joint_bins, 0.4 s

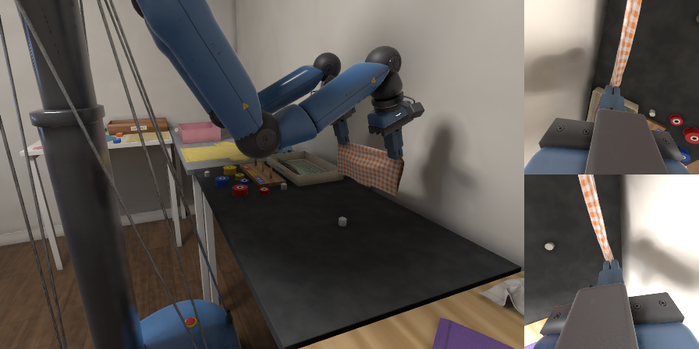R joints -3 24 97 2 -101 -95, 626 -175 956, 34 5 -94, 93 15 34, 2. L joints -26 26 93 -11 -103 -59, 593 15 954, 34 5 -94, -93 -15 -34, 2. Torso joints 687. Base. Camera 99 -777 1151, 27 91 -32, 96 -29 -1

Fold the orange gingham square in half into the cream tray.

129 128 127 129 129 127 10 127 129 126 127 128 129 0 128 123 177 138
